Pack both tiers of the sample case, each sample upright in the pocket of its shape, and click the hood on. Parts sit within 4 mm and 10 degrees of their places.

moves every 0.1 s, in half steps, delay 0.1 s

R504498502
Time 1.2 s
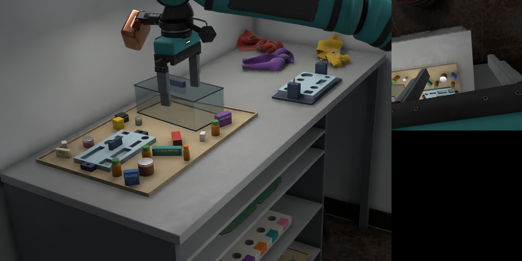C524 R487604536500600500450500413110

B505501500
B516505500
R500498502 B532509500
B546513500
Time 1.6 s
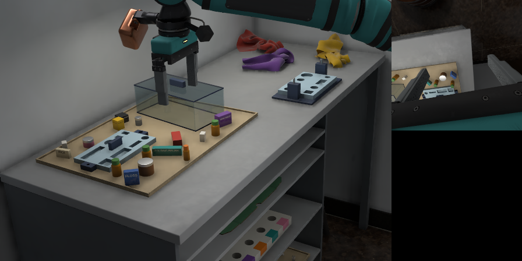C524 R482604537500600500450500413110

B555515500
B557516499
B553515499
B543513500
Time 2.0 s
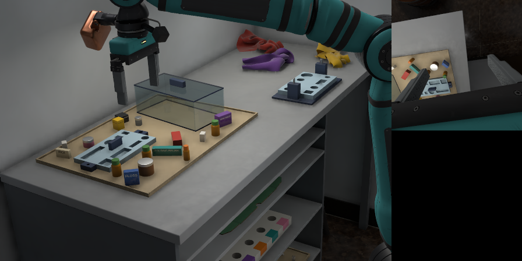C524 R462604543500600500450500413110

B529509500
hold
hold
hold
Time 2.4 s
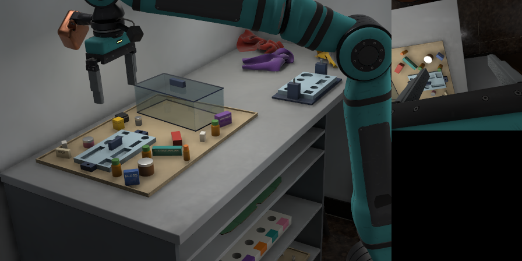C524 R452604545500600500450500413110

hold
hold
hold
hold
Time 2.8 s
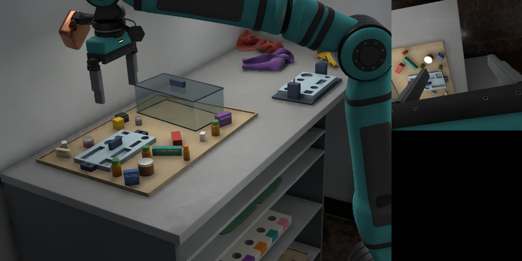C524 R452604545500600500450500413110

R499500512500500500460
R493506529500502500460
R484518558500502500460
R475534587500504500460
R468556614500506500475
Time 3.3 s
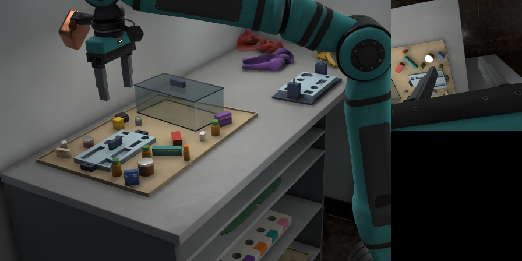C524 R451605549500600500450500414059

R462578631500508500500
R461598637
R462612633500506502500
R467626622500506502500
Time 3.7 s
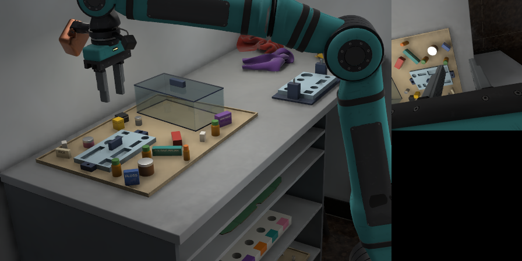C524 R446615565501600499447500415045

R470640610502506502500
R474652591
R480660575502504502500
R488656554
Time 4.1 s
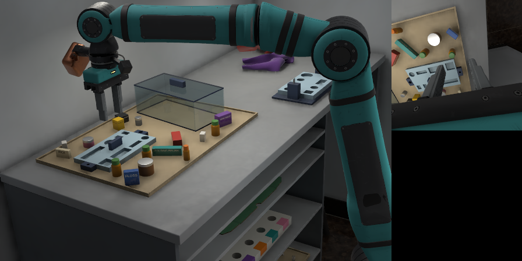C524 R440638584500600500444500417045

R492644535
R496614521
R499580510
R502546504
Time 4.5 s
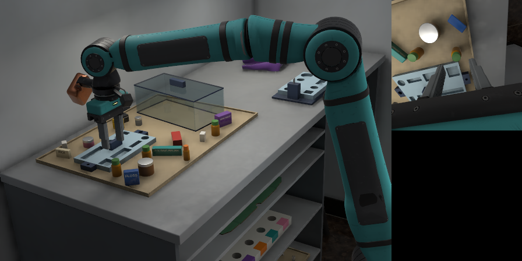C524 R438659590500600500444500417045

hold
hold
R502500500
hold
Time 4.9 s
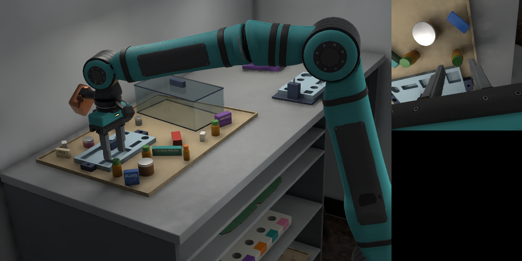C524 R439664590500600500444500417045

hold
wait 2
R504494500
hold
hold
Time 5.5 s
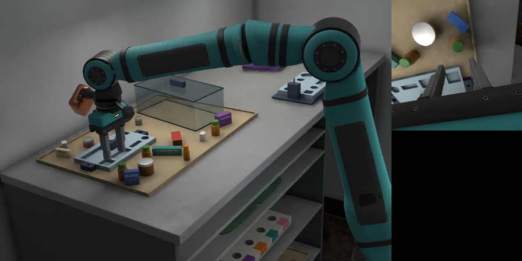C524 R439663590500600500444500417045

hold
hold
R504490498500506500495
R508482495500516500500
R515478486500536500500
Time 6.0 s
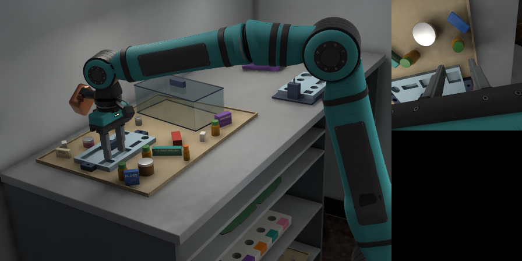C524 R439663590500600500443500418040

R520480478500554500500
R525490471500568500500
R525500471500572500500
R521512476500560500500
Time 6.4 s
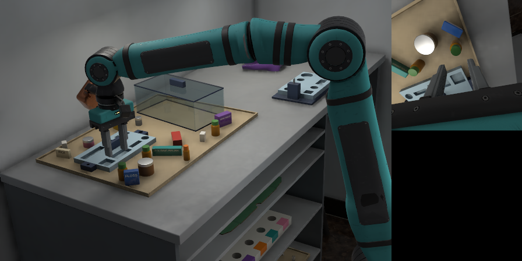C524 R441661587500600500423500436040

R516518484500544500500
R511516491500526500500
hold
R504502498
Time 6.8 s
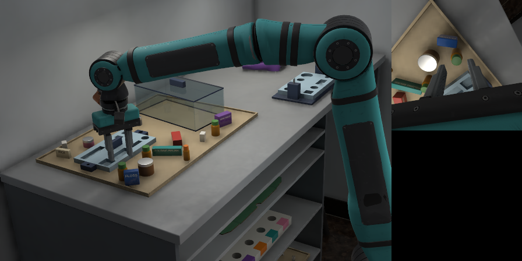C524 R443663584500600500410500456040

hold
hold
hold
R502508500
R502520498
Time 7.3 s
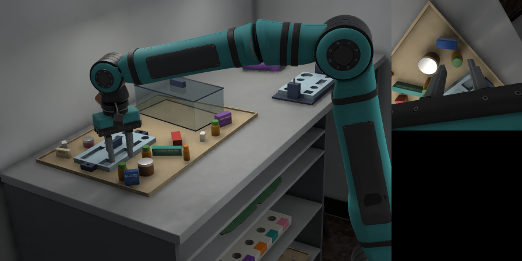C524 R444664584500600500410500457040

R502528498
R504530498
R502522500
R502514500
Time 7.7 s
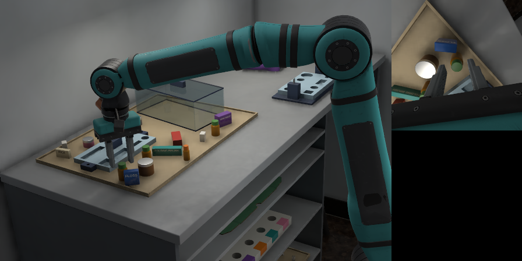C524 R444668584500600500410500457040

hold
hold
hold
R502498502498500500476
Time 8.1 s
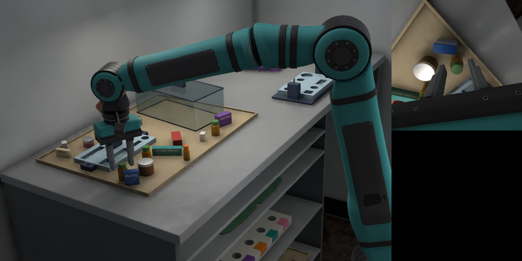C524 R444669584500600500410500457040

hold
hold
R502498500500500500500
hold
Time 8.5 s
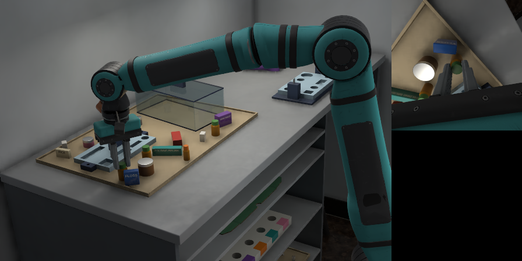C524 R444669584500600499410500457019

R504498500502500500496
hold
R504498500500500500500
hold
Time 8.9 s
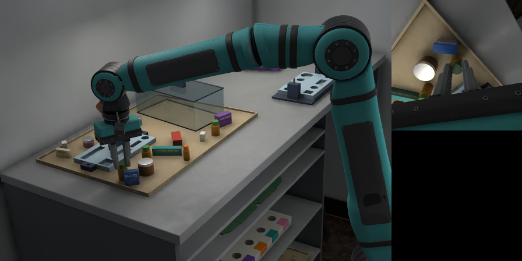C524 R444669584500600500410500457019

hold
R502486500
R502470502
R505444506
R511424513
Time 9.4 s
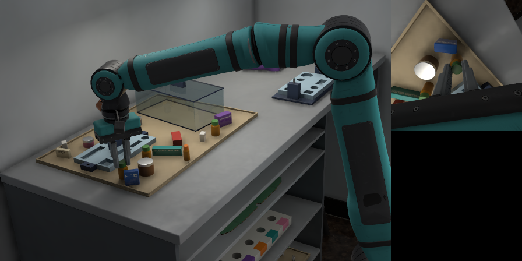C524 R444668584500600500410500457019

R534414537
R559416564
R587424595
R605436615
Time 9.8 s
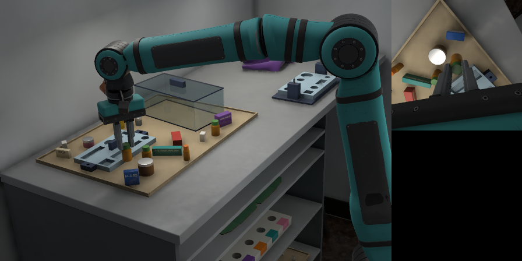C524 R450654591500600500410499457019

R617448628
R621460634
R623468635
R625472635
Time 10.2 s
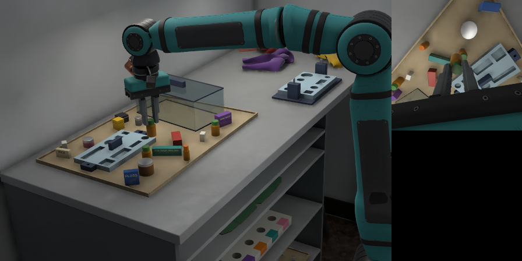C524 R467648610499600499410499457019

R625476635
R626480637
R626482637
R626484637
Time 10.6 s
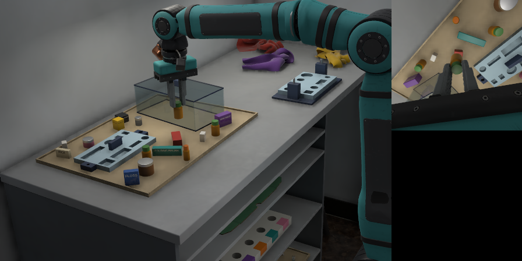C524 R483645628499600499410499457019

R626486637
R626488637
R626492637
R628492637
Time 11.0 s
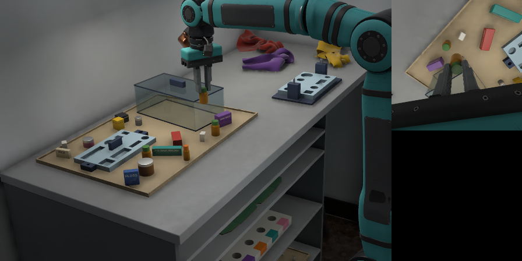C524 R502643648499600499410499457019

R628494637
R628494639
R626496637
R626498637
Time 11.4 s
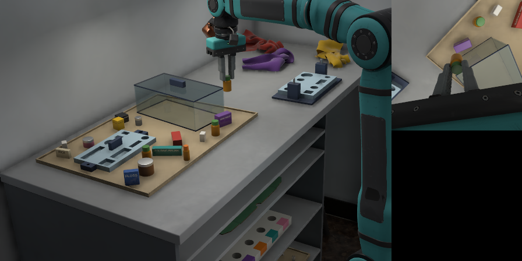C524 R520642669499600499410499457019

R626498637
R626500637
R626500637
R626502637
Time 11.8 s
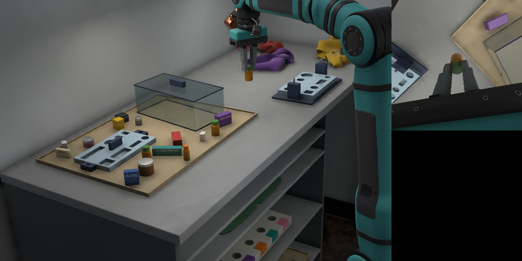C524 R541642692499600499410499457019

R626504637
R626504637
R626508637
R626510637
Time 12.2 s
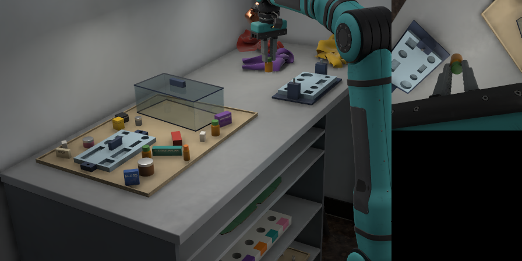C524 R559643712499600499410499457019

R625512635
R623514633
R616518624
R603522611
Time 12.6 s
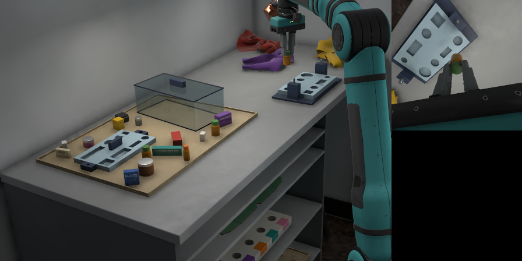C524 R575644730499600499410499457019

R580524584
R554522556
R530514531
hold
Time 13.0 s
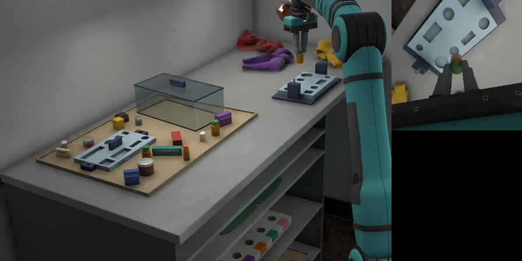C524 R587648743500600499410499457019

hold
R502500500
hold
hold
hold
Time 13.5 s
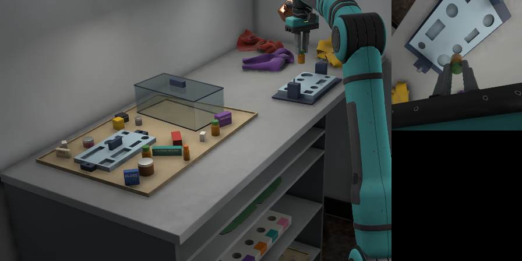C524 R588649744500600500410500457019

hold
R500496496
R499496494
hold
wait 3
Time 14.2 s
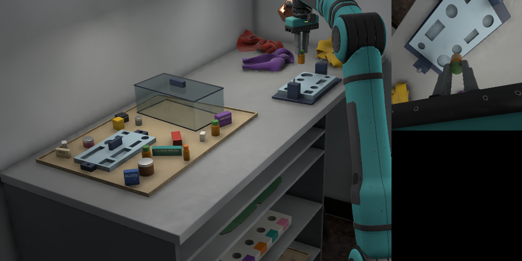C524 R588649744500600500410500457019

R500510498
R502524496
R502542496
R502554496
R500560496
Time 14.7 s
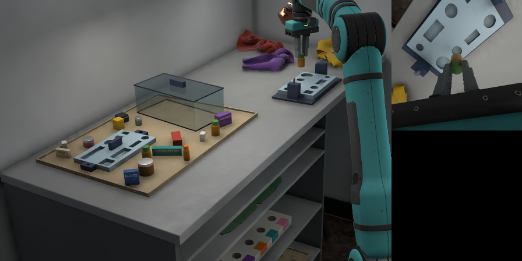C524 R588653744500600500410500457019

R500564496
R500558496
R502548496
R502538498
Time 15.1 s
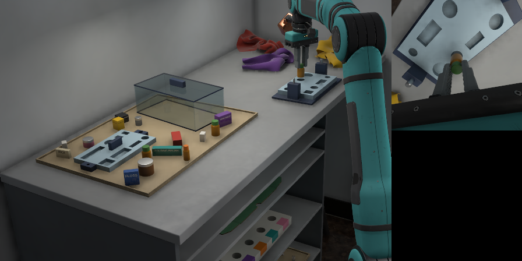C524 R588663743500600500410500457019

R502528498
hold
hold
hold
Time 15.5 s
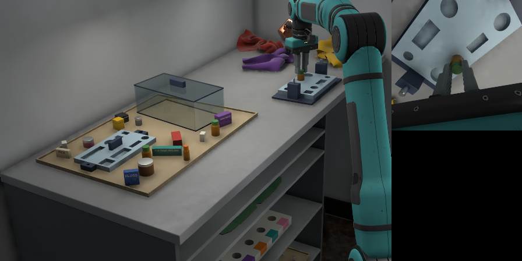C524 R588667743500600500410500457019

hold
R500498498500500500510
R500498498500500500506
hold
hold
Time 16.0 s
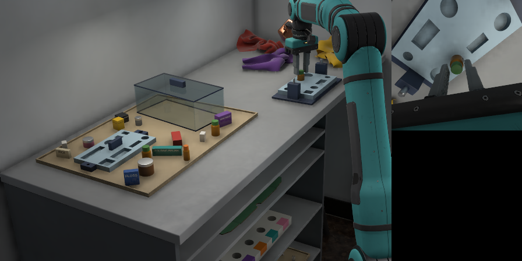C524 R588667743500600500410500457028

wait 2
R502484498
R502470496502500500514
R499450494
R495438489
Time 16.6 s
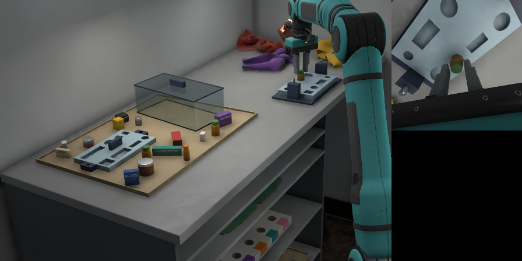C524 R588666743500600500410500457039

R476438468500502500500
R456446444500504500500
R430456413500506500500
R411464387500508500500
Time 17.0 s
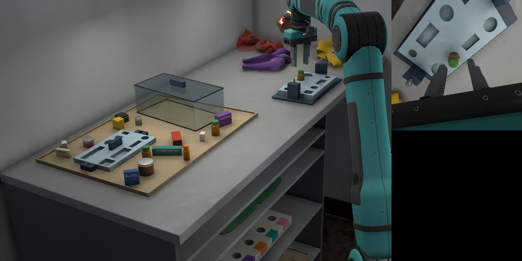C524 R584657739500600500409500458039

R397472370500510500500
R390478361500510500500
R388484359500510500500
R386488358500510502500
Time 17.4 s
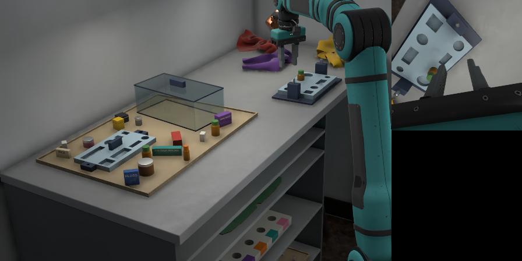C524 R571654723500600500408501462039

R386490358498512502500
R386492356498512502500
R386496356498510500500
R386500358500510500500
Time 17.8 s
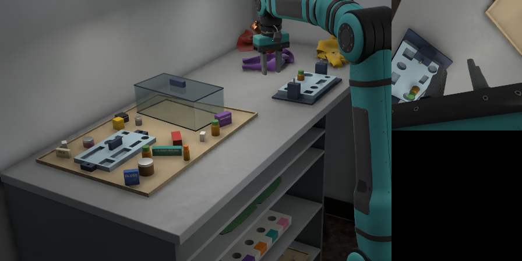C524 R554652703500600500406500467039

R386502358500510500500
R388504357500510502500
R388508357498512502500
R386512358498510502500
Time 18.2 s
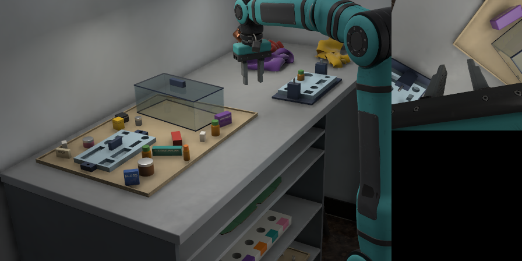C524 R535653679501600501404501473039

R386518358498512502500
R388524361498510500500
R397532370500510500500
R411538389500508500500
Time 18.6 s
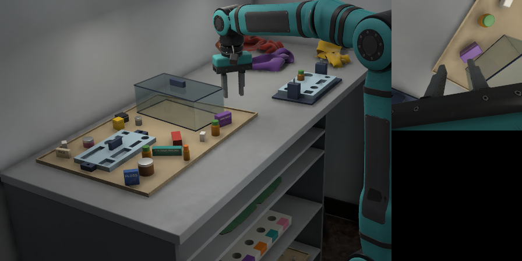C524 R518656659501600500402501478039

R435538419500506502500
R458536446
R479526472498502502500
hold
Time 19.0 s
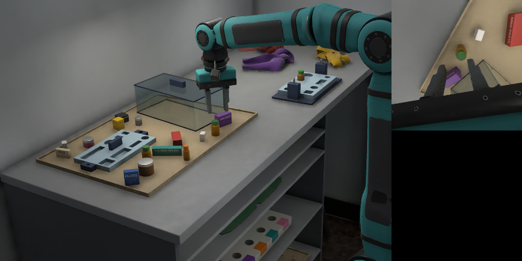C524 R508662646501600501402501481039

hold
hold
R500498498
hold
R500500498
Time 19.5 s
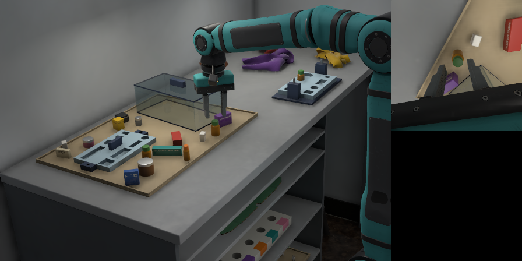C524 R507663645500600500402500482039

R500510498
R498522496
R498528496
R500530496
R500524498
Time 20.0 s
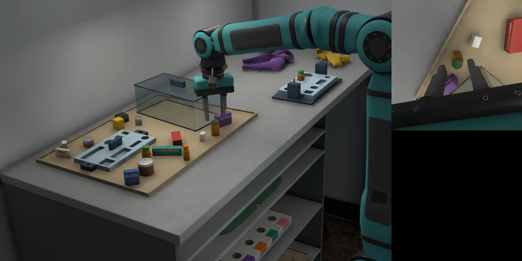C524 R507667645500600500402500482039

R502516498
hold
hold
hold
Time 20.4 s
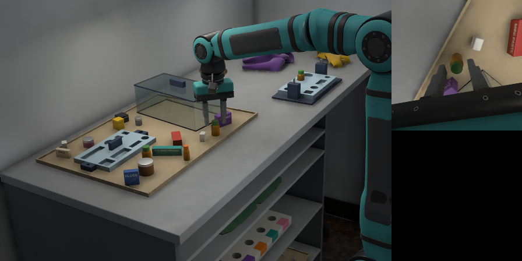C524 R507669645500600500402500482039

R502498498500500500476
hold
hold
hold
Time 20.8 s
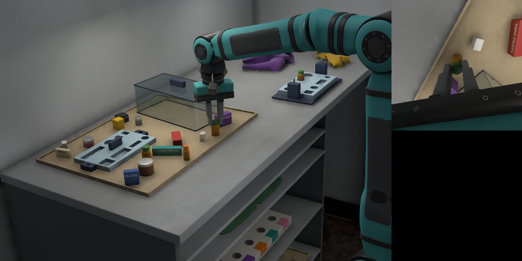C524 R507669645500600500402500482019

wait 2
R500484500
R502466502
R511436513
R527408529
R555398558
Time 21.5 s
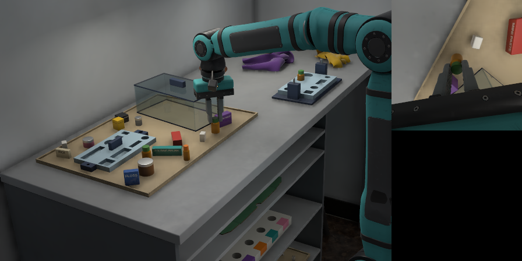C524 R507664646500600500402500482019

R580400588
R601416614
R613434629
R619450636
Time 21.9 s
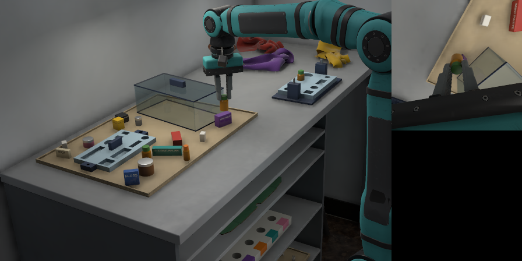C524 R516652656500600499402499482019

R624462639
R626472643
R628480643
R628486643
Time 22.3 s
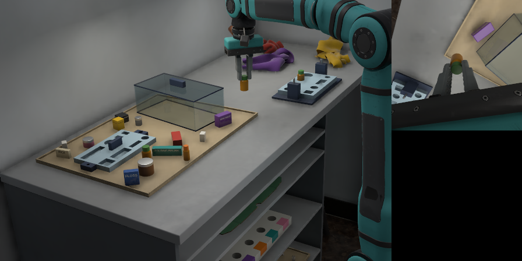C524 R536645680499600499402499482019

R628494643
R628500643
R626506641
R619514634
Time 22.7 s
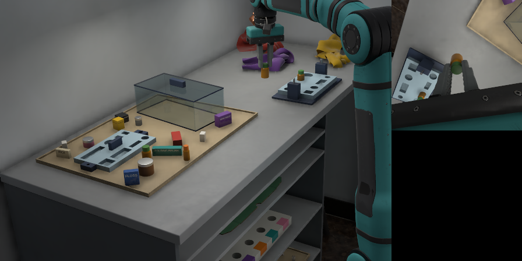C524 R553644698499600499402499482019

R606520619
R582524592
R557524562
R532516533
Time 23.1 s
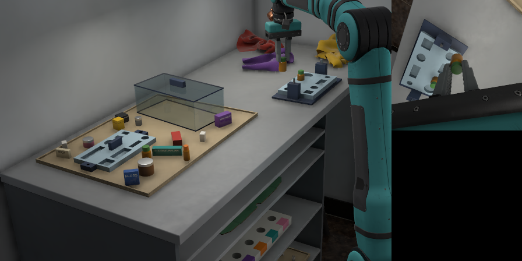C524 R569646717500600499402499482019

R516508514
hold
hold
hold
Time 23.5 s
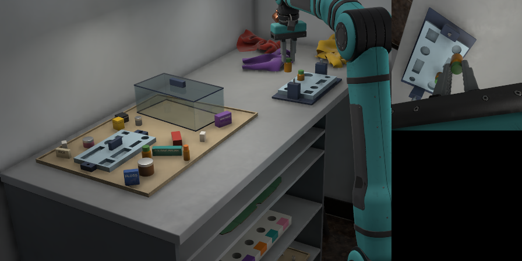C524 R573649722500600500402500481019

hold
R500510498
R500526496
R500544496
R500556496
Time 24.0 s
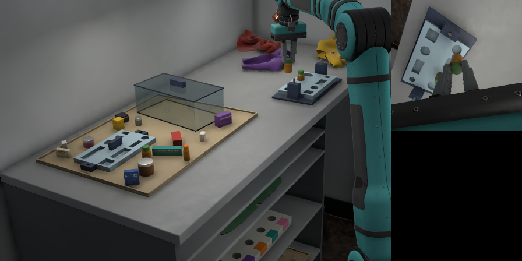C524 R573650722500600500402500482019

R502562496
R502564498
R502558498
R502550498
